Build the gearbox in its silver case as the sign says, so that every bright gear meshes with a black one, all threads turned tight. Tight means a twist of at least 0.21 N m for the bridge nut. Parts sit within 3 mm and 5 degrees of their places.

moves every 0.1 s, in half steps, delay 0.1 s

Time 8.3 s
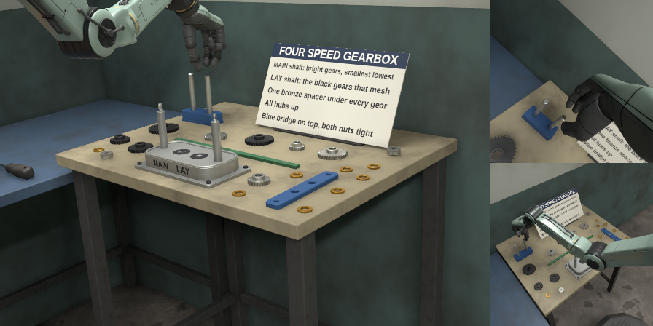C518 R467578705503600504554495584031t519531648i531581650m508581650r487548580e418540599

R502534502
R502544502
R502544500
R500536500
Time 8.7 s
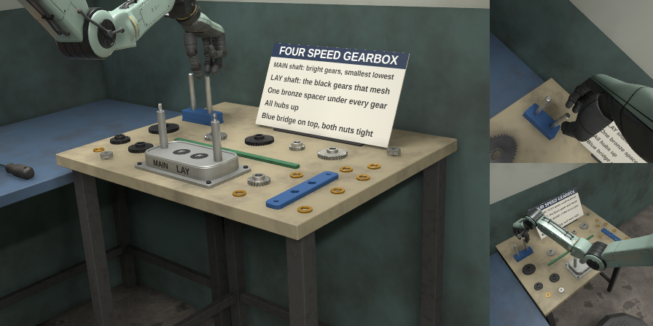C518 R468585705503600503554496584031t519531648i531581650m508581650r487548580e418541598

R500526500
R500512500
hold
hold
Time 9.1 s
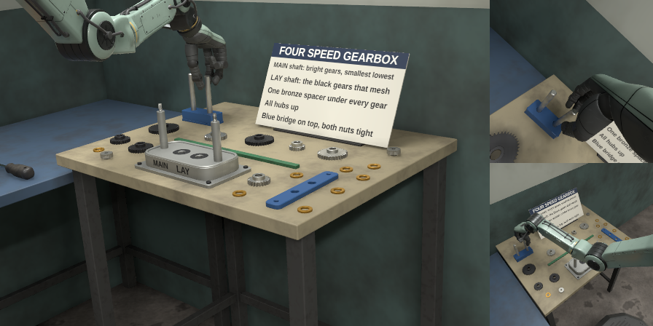C518 R468590705503600504554496584031t519531648i531581650m508581650r487548580e418541598

Rt500502500i500497500m500496500
Rt500504500i500496500m500495500
Ri500496500m500495500
Rt500503500i500496500m500495500
Rt500503500i500496500m500495500
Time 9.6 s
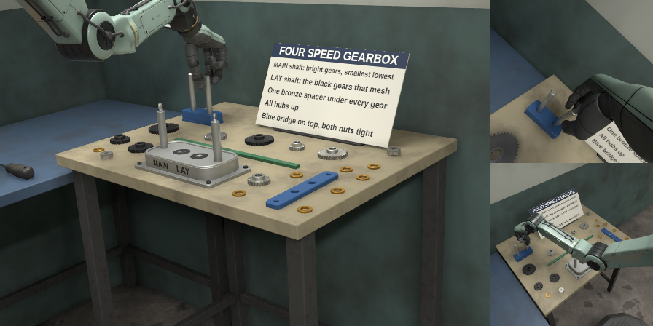C518 R468590705503600504554495584024t520534648i531578650m508577650r487548580e418541598

Ri500496500m500495500
Rt500503500i500496500m500495500
Rt500503500i500496500m500495500
Rt500503500i500495500m500495499
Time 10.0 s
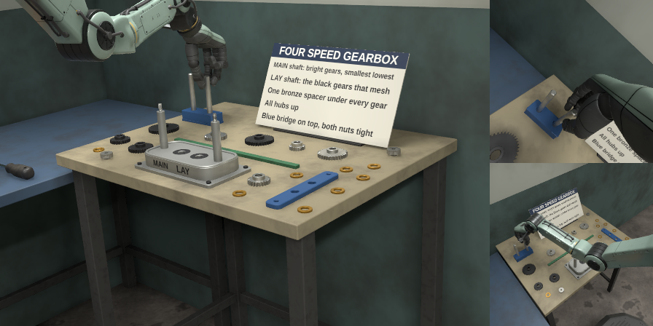C518 R468590705503600504554495584015t520537648i531573650m508570650r487548580e418541598

Rt500503500i500495500m500495499
Rt500503500i500495500m500495500
Rt499499500i500495500m500501500
Rt500502500i500499500m500500499
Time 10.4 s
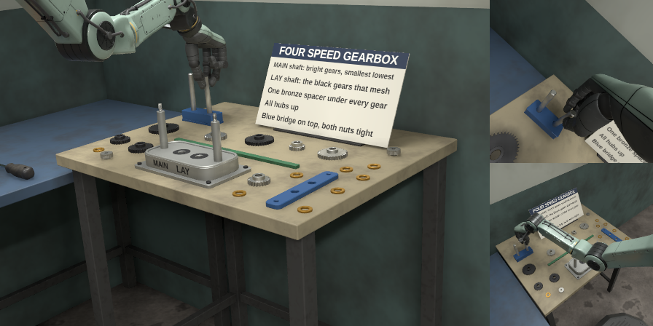C518 R468590705503600504554495584007t520540649i531567650m508565650r487548580e418541598

Rt500506499i499499499m500498499r500500498
Rt501509498i499499499m500497499r500500496
Rt501507498i499497499
Rt501507498i499495498m500496498r500500496
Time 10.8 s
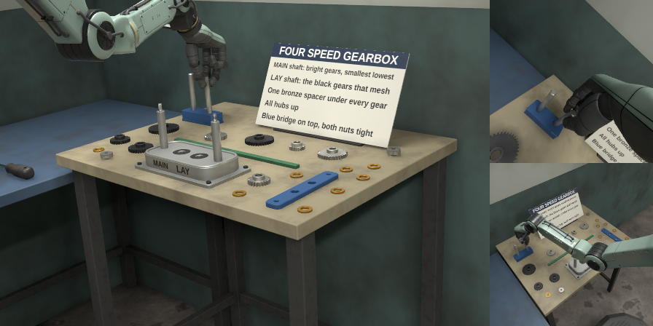C518 R468590705503600504554495584006t520541649i531567650m508565650r487548578e418541598

Rr500500497
Rr500500497
Rm500496499r500501497
hold
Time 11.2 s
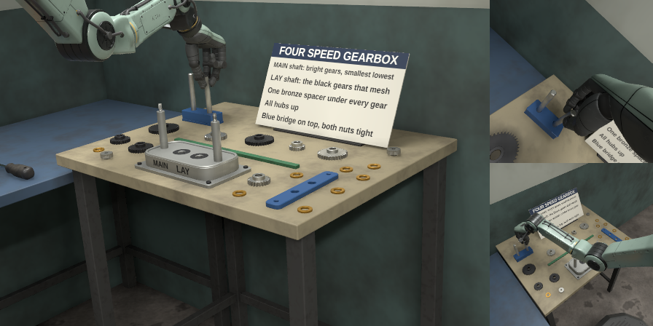C518 R468590705503600504554495584005t520541648i531567650m508565649r487548573e418541598

Rr500501497
R500496500
R500490500t500508498r500501497
R500482500
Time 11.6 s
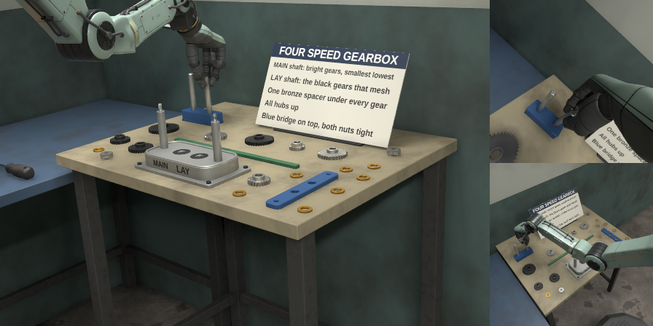C518 R468590705503600504554495584005t520541648i531566650m508564650r487550570e418541598

R498474500r500501498
R496466498r500501499
R489462487t501509498m499496498
R475466469t501510497i499495498m499495497
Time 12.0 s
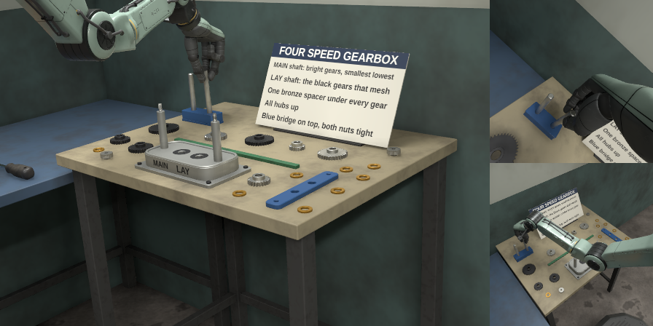C518 R467585705503600504554495584005t520541649i531566650m508564650r487551567e417541598

R469474447
R478482421i499494498m500496498
R489486404
R502488398
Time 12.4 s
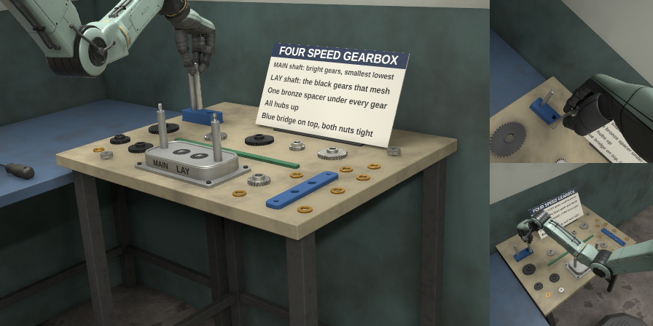C518 R462578691503600504554495584004t520542648i531567650m508563649r487551567e412552585

R508486396
R511486395
R509486394
R509486394
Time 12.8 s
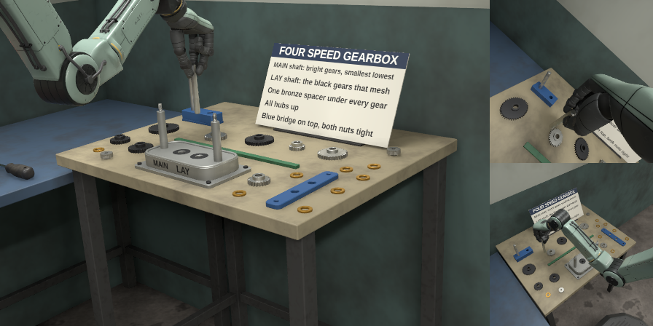C518 R463575671503600505554494584004t520542648i531567650m508564649r487551567e411559574

R511486395
R510488397
R510488397
R511486395
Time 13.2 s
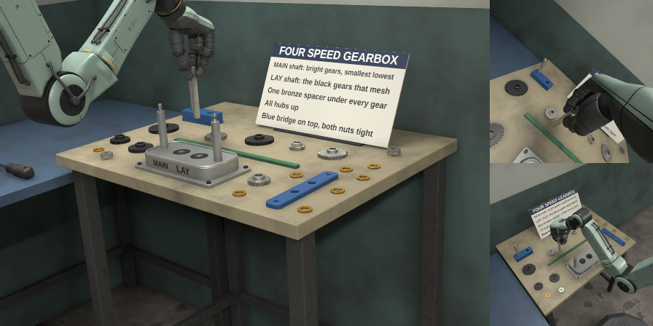C518 R464572648503600505554494584004t520542648i531567650m508563649r487551567e408565560

R509486394
R509486394
R510486397
R510486402
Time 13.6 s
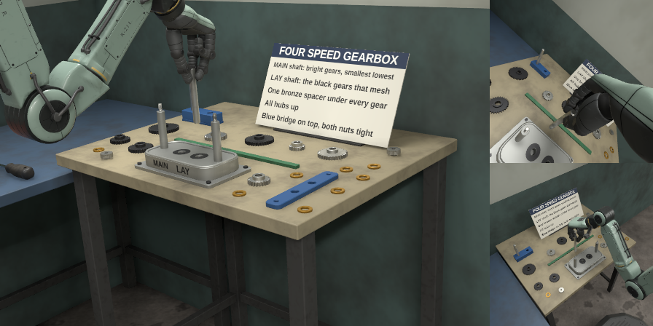C518 R466569622503600505554494584004t520542648i531567650m508563649r487551567e403568546

R508490418
R506494442
R503498466
hold
